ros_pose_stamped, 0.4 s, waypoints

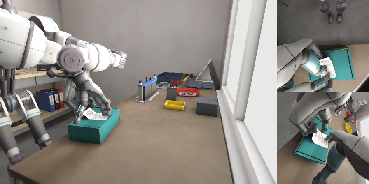R 676 -1 98, 22 -17 -96, -13 97 -21, 119, tips 22 -29 142, 30 146 142, 6 146 144. L 590 54 105, 58 36 -73, 52 52 68, 12, tips 21 -35 153, 23 -81 155, 8 -54 93. Base. Camera 1136 -409 364, -50 83 -26, 86 52 0
right_pose: {position: {x: 0.6757, y: -0.0008, z: 0.0980}, orientation: {x: -0.076, y: 0.987, z: -0.096, w: 0.103}}
right_gripper: {position: 0.1190}
right_thumb: {thumb_x: 0.0215, thumb_y: -0.0292, thumb_z: 0.1424}
right_index: {index_x: 0.0299, index_y: 0.1457, index_z: 0.1424}
right_middle: {middle_x: 0.0058, middle_y: 0.1457, middle_z: 0.1441}
left_pose: {position: {x: 0.5897, y: 0.0543, z: 0.1048}, orientation: {x: 0.385, y: 0.846, z: 0.307, w: 0.206}}
left_gripper: {position: 0.0116}
left_thumb: {thumb_x: 0.0215, thumb_y: -0.0354, thumb_z: 0.1527}
left_index: {index_x: 0.0230, index_y: -0.0807, index_z: 0.1551}
left_middle: {middle_x: 0.0081, middle_y: -0.0541, middle_z: 0.0930}
base: {forward: 0.0000, left: 0.0000, turn_left: 0.000}

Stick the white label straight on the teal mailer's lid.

right_pose: {position: {x: 0.6767, y: -0.0019, z: 0.0917}, orientation: {x: -0.070, y: 0.985, z: -0.115, w: 0.105}}
right_thumb: {thumb_x: 0.0214, thumb_y: -0.0289, thumb_z: 0.1421}
right_index: {index_x: 0.0310, index_y: 0.1428, index_z: 0.1455}
right_middle: {middle_x: 0.0058, middle_y: 0.1457, middle_z: 0.1440}
left_pose: {position: {x: 0.5900, y: 0.0547, z: 0.1026}, orientation: {x: 0.385, y: 0.848, z: 0.302, w: 0.204}}
left_gripper: {position: 0.0092}
left_thumb: {thumb_x: 0.0216, thumb_y: -0.0369, thumb_z: 0.1532}
left_index: {index_x: 0.0235, index_y: -0.0762, index_z: 0.1551}
left_middle: {middle_x: 0.0090, middle_y: -0.0534, middle_z: 0.0925}
base: {forward: -0.0001, left: -0.0003, turn_left: 0.000}
